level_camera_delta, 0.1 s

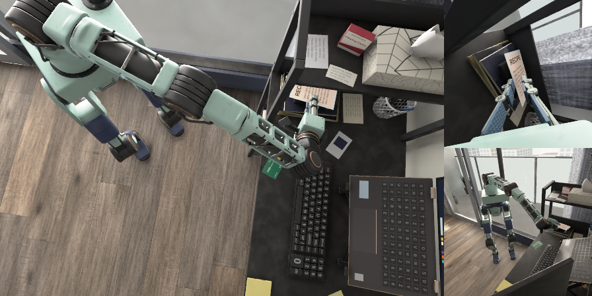R 295 903 327, 28 55 79, 17 -84 52, 20. Camera 986, 0 98 19, 100 0 0

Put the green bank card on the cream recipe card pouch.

R496503486498500500500
